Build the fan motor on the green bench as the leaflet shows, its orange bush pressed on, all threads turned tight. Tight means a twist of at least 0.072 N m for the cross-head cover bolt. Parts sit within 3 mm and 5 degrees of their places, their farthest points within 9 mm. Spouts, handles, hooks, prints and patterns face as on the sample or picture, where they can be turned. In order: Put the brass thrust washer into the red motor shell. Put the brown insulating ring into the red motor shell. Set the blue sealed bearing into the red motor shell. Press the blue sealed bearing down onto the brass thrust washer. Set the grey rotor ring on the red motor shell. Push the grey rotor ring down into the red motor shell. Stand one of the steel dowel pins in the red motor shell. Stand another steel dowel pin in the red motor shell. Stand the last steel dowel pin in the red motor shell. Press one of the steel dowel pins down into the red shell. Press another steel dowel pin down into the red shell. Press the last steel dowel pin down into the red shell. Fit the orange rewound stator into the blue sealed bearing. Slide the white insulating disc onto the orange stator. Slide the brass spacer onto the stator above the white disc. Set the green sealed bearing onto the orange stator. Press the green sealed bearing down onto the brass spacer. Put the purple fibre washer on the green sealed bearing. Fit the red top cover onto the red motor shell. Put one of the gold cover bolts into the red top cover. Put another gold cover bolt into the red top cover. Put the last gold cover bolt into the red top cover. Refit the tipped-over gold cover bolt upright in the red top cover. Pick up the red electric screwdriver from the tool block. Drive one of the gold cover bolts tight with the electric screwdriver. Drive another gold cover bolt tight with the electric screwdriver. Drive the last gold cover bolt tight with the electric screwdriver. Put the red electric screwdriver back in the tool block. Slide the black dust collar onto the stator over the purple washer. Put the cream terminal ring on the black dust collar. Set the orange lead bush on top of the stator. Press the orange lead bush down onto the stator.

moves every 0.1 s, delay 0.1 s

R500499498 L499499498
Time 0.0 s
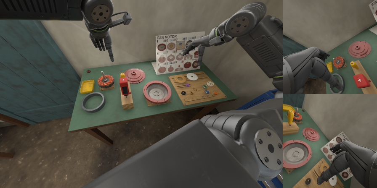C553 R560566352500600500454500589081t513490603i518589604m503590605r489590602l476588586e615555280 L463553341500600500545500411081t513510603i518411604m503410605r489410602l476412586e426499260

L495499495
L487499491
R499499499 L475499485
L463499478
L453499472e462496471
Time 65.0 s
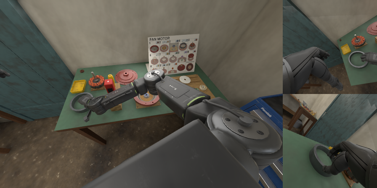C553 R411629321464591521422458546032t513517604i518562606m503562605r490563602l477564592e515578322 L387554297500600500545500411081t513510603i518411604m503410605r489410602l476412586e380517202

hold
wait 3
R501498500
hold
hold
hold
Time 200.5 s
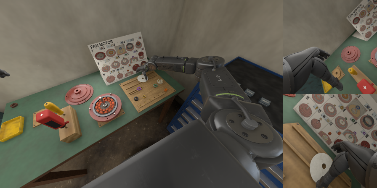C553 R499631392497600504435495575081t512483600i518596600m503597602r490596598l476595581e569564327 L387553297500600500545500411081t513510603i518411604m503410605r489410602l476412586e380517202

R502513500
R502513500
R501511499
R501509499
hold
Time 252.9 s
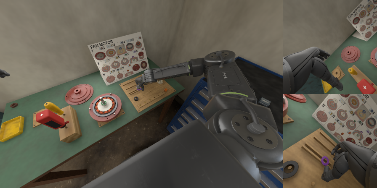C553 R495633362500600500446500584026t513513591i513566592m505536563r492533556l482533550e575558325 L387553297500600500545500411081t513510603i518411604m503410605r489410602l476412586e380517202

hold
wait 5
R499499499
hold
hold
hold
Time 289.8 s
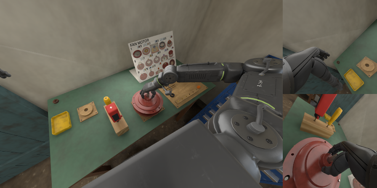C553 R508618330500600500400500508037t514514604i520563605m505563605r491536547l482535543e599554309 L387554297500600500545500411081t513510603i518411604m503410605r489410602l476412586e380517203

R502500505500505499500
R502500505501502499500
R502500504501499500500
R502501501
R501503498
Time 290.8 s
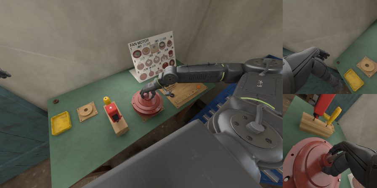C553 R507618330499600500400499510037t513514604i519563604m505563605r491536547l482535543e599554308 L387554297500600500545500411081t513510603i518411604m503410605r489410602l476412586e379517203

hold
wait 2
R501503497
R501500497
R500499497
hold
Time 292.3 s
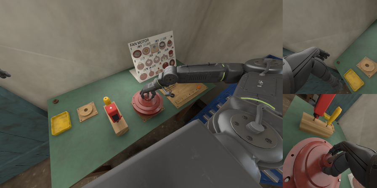C553 R507618329500600500400500510037t512514604i519563604m505562605r491536547l482535543e599554308 L387554297500600500545500411081t513510603i518411604m503410605r489410602l476412586e380517202

R501500502500496499500
R501500503500494499500
R502500504500497500500
R502500504500502500500
R502500504501506500500
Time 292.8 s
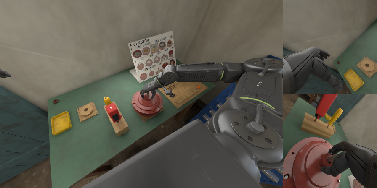C553 R508618331500600499400500505037t515514604i520563605m505562605r491536547l482535543e599554309 L387554297500600500545500411081t513510603i518411604m503410605r489410602l476412586e380517203

R502499505501508499500
R502499505501504499500
R501500504500499500500
R501501501500497500500
R501503498
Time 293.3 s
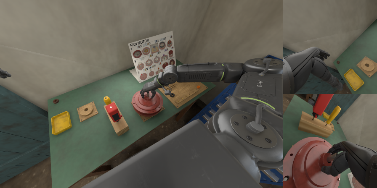C553 R508618331500600499400500510037t515514604i520563605m505562605r491536547l482535543e599554309 L387554297500600500545500411081t513510603i518411604m503410605r489410602l476412586e380517203

R500504496
R500505494
R500506495
R500507495
R500507496
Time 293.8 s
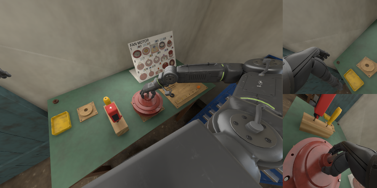C553 R507618330499600500400499509037t513513604i519563604m504562605r491536547l482535543e599554308 L387554297500600500545500411081t513510603i518411604m503410605r489410602l476412586e379517203

hold
hold
R500503497
R499495499
R500491499
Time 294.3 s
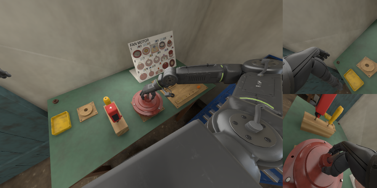C553 R508620329500600499400500509037t513513604i519563605m505562605r491536547l482535543e599555308 L387554297500600500545500411081t513510603i518411604m503410605r489410602l476412586e380517202

hold
hold
hold
hold
hold
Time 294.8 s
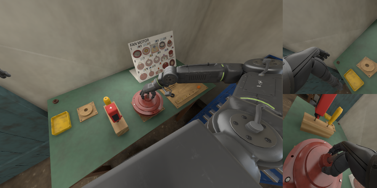C553 R508618329500600499400500509037t513514604i519563605m505562605r491536547l482535543e599554308 L387554297500600500545500411081t513510603i518411604m503410605r489410602l476412586e380517202

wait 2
R500498500
R500498502
R500498503501496500500
R499498504501494500500
R499498505500497500500
R499498505500503500500
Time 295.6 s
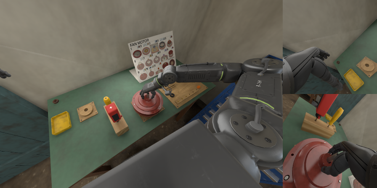C553 R507618330501600500400501504037t515513604i520563605m505562605r491536547l482535543e598554309 L387554297500600500545500411081t513510603i518411604m503410605r489410602l476412586e379517203

R499498505500509500500
R499498505501510501500
R500499505501505501500
R500500504501498500500
R501501501500496500500
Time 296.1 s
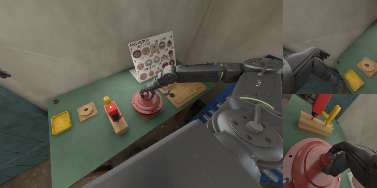C553 R507618331501600500401501511036t514513604i521563605m505561605r491536547l482535543e598555310 L387554297500600500545500411081t513510603i518411604m503410605r489410602l476412586e379517204

R501503498
R502504496
R502505494
R502504495
R501503496
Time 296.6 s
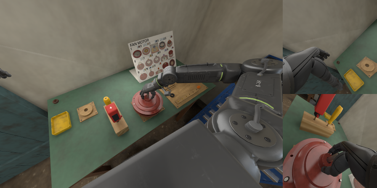C553 R508620329501600499400501509036t514513604i520563605m504562605r491536547l482535543e598555308 L387554297500600500545500411081t513510603i518411604m503410605r489410602l476412586e380517202

hold
hold
hold
R500502498t502541484i498478494m500482493
R501504498t505550474i497473490m500476489
R501506499t505551472i497472490
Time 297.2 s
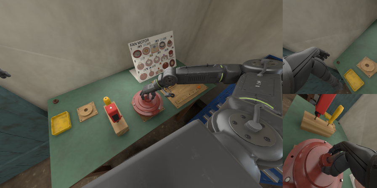C553 R508621329500600500400500509036t513514604i519563605m504561604r491536547l482535543e599555308 L387554297500600500545500411081t513510603i518411604m503410605r489410602l476412586e380517202

R501507499t506553470i497469488m500473488
Ri499469489m501473488
hold
R502507498t506554470i495471490
hold
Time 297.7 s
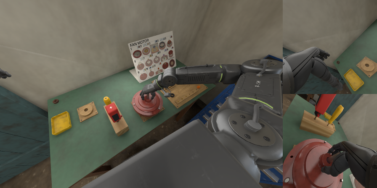C553 R507621330500600500400500509035t513513604i520562605m502560604r491536547l482535543e599555309 L387554297500600500545500411081t513510603i518411604m503410605r489410602l476412586e380517203

hold
hold
R502505498t502532490i497485496m502487495
R502502498t499500500i499500500m500500501
R502500499t500499500i499501500m500501500
R502498499t500498500i500501500m499501500
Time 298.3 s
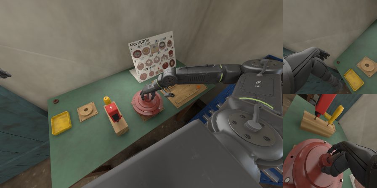C553 R508620330500600500400500509038t513512604i522563605m502561605r491536547l482535543e599555309 L387554297500600500545500411081t513510603i518411604m503410605r489410602l476412586e380517203

R502494499t500499500i500501500m500501500
R501490499t500498500i500502500m500502500
R501484499t500497500i499504500m501505500r500500502l500500502
R500479499t499500500i498504500m503506500r500499503l500499503
R500474499t499503500i498502500m503504500r500498506l501498505
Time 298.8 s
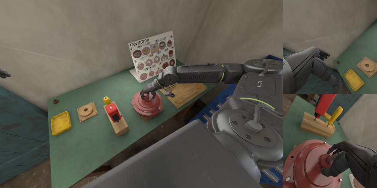C553 R508617329501600499400501509045t513509604i521567605m502566605r491536548l482535544e599554308 L387554297500600500545500411081t513510603i518411604m503410605r489410602l476412586e380517202

R500472499i499499500m502500500r500500504
R500472499t500503500i500497500m501497500r500500503l500500503
R500476499t500502500i500497500r500500502l500500501
R501484499l500500501
R501492499r500500502l501500501
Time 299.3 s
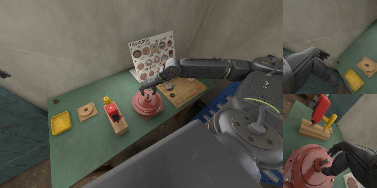C553 R508606329501600500400501509041t513512604i520566605m505566605r491534554l482533549e601552306 L387554297500600500545500411081t513510603i518411604m503410605r489410602l476412586e380517203

Rt500501500
Rr500500501
Rl500500501
Rr500499501
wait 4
R500499499
R499499499
R498499499e498498503 B499498500
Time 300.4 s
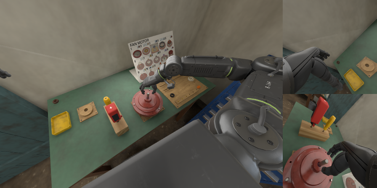C553 R508605329501600499400501509040t513513604i520565605m505565605r491533556l482533550e601552306 L387554297500600500545500411081t513510603i518411604m503410605r489410602l476412586e380517203

R497499499e498496505 B499497500
R496500499 B499496500
R495500498 B498496500
R493500498 B498495500
R492499497 B498494500
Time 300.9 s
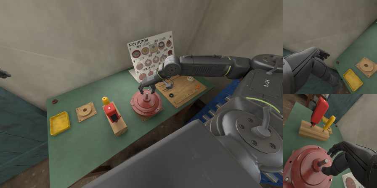C553 R506605329501600499400501509040t513513604i520565605m505565605r491533556l482533550e599551308 L387554297500600500545500411081t513510603i518411604m503410605r489410602l476412586e380517202

R491499498 B497493500
R490500498 B497492500
R489500498 B497491499
R488500498 B497490499
R486500498 B496490500
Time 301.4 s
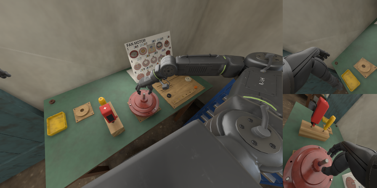C553 R501605329501600499400501509040t513513604i520565605m505565605r491533556l482533550e596551312 L387554297500600500545500411081t513510603i518411604m503410605r489410602l476412586e380517203

R486499497 B496489500
R484499496 B496489500
R484499497 B496488500
R482500497 B495488500
R482500497 B495487499
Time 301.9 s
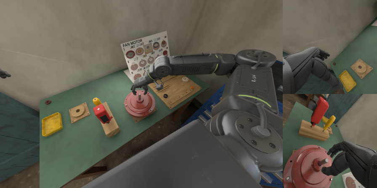C553 R494605328501600499400501509040t513513604i520565605m505565605r491533556l482533550e590551316 L387554297500600500545500411081t513510603i518411604m503410605r489410602l476412586e380517202

R481499496 B495486499
R481499496 B495486500
R480499497 B494486500
R479499497 B494485500
R479499496 B494484500
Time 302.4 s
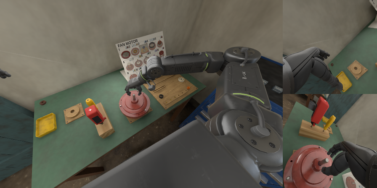C553 R485605327501600499400501509040t513513604i520565605m505565605r491533556l482533550e582551322 L387554297500600500545500411081t513510603i518411604m503410605r489410602l476412586e379517202

R479499496 B495484499
R478500497 B494485499
R478500497e478499511 B494485500
R477500495e477497511 B494484500
R478499495 B494484499
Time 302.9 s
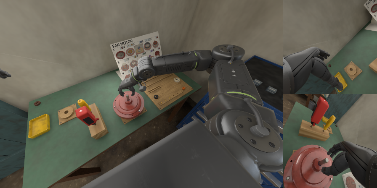C553 R476606325501600499400501509040t513513604i520565605m505565605r491533556l482533550e573552326 L387555297500600500545500411081t513510603i518411604m503410605r489410602l476412586e379517202

R478500496 B494484499
R478499497 B494484500
R477499497501499501500 B494484500
R478499496 B494484500
R478499496 B495485500
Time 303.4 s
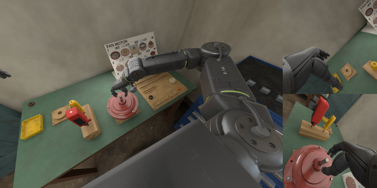C553 R467605324501600500400501508040t513513604i520565605m505565605r491533556l482533550e564551330 L387554297500600500545500411081t513510603i518411604m503410605r489410602l476412586e380517202

R479499496500500500500 B495485499
R479500497 B494485499
R480500497 B494485500
R481499496 B495486500
R481499496 B495486500
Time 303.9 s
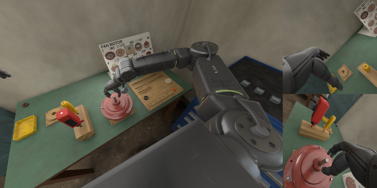C553 R458605323501600500400501508040t513513604i520565605m505565605r491533556l482533550e555552332 L387554297500600500545500411081t513510603i518411604m503410605r489410602l476412586e380517202

R481500497 B495487500
R481500497 B495487499
R482499497 B496488499
R484499496 B496489500
R485499497 B496489500
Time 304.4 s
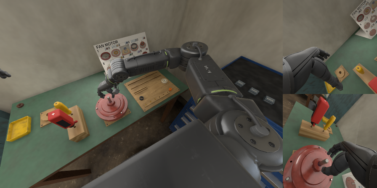C553 R450605322501600500400501508040t513513604i520565605m505565605r491533556l482533550e546553332 L387554297500600500545500411081t513510603i518411604m503410605r489410602l476412586e379517202

R486499497e485497501 B496489500
R487499498 Le500500501 B496490500
R488499498 B497492500
R489499498 B497493500
R490501497 B497493500
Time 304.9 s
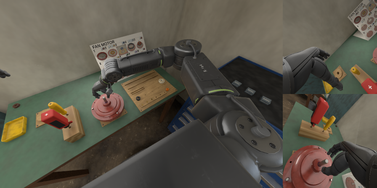C553 R445605321501600500400501508040t513513604i520565605m505565605r491533556l482533550e541551333 L387554297500600500545500411081t513510603i518411604m503410605r489410602l476412586e380517202

R491500497 B498493499
R493499498 B498494499
R494499499 B498495500
R495499499 B499496500
R496499498 B499497500
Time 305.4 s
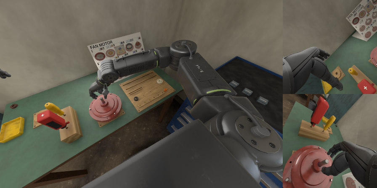C553 R441605321501600500400501508040t513513604i520565605m505565605r491533556l482533550e537551333 L387554297500600500545500411081t513510603i518411604m503410605r489410602l476412586e380517202

hold
R499500499
hold
hold
hold
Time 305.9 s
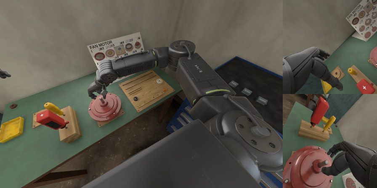C553 R440605321501600500400501508040t513513604i520565605m505565605r491533556l482533550e537551333 L387554297500600500545500411081t513510603i518411604m503410605r489410602l476412586e380517202

hold
Ri500501500
Rt500495501i499506501m500491496
Rt500487501i497515501m499479485
Rt500480500i495520499m500473468
Rt500481498i494517497m501480464
Rm501492477
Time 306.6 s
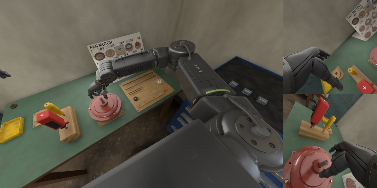C553 R440605321501600500400501508054t513495605i515585605m505538575r491533556l482533550e537551333 L387554297500600500545500411081t513510603i518411604m503410605r489410602l476412586e380517202

Rm500499489
Rm500500495
hold
hold
hold
R502490499t500504501i499492500
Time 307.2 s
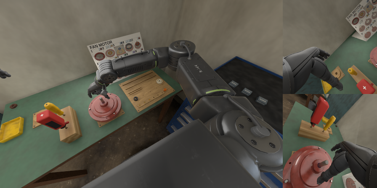C553 R440605321501600500400501508061t513489603i513589603m505537563r491533556l482533550e537551333 L387554297500600500545500411081t513510603i518411604m503410605r489410602l476412586e380517202

R505481500t500508501i499484492
R516473502t500511497i500483488
R529472504500501500500t500513490i501488488
R545484506t500512487i501490494
R556501507t500510489i501490498
